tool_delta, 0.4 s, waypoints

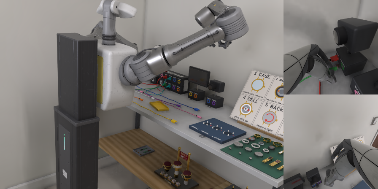R 433 259 1650, 6 81 58, 99 0 -10, 22, tips 15 24 122, 17 77 124, 7 47 80, -11 44 71. L -17 626 2327, 35 89 29, 64 0 -77, 0, tips 18 -40 122, 19 -60 123, 7 -48 68, -11 -47 60. Base. Camera 655, 2 32 95, 100 -6 0

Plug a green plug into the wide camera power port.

R500500499500500500501t500499500m499500499r500500500 L503501500501501500501t502483493i503516491m500499498r500500499 B500500500
